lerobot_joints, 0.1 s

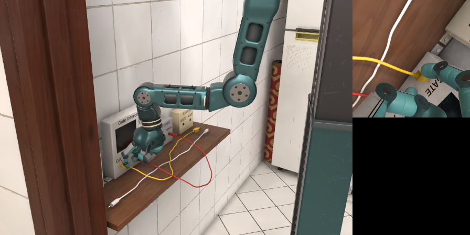R joints -10 2 90 3 -101 20, 437 43 66, 49 -9 -87, 85 -15 50, 35, tips 0 30 107, 21 12 152, -21 12 152. Torso joints 795. Base. Camera 12 959 611, 28 -89 -36, -96 -29 -1
{"j1.pos": -9.7, "j2.pos": 1.8, "j3.pos": 89.6, "j4.pos": 3.5, "j5.pos": -100.8, "j6.pos": 20.0, "grip.pos": 24, "thumb_x.pos": 0.0, "thumb_y.pos": 29.5, "thumb_z.pos": 106.7, "index_x.pos": 20.5, "index_y.pos": 11.9, "index_z.pos": 152.1, "middle_x.pos": -20.7, "middle_y.pos": 12.0, "middle_z.pos": 152.4, "t1.pos": 795.3, "forward.pos": 0.0, "left.pos": 0.0, "turn_left.pos": 0.0}

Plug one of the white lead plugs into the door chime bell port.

{"j1.pos": -11.3, "j2.pos": 1.0, "j3.pos": 91.7, "j4.pos": 2.0, "j5.pos": -102.7, "j6.pos": 13.5, "grip.pos": 23, "thumb_x.pos": 0.0, "thumb_y.pos": 29.4, "thumb_z.pos": 106.7, "index_x.pos": 20.3, "index_y.pos": 12.0, "index_z.pos": 152.2, "middle_x.pos": -20.7, "middle_y.pos": 11.7, "middle_z.pos": 152.4, "t1.pos": 795.3, "forward.pos": 0.1, "left.pos": 0.0, "turn_left.pos": 0.0}
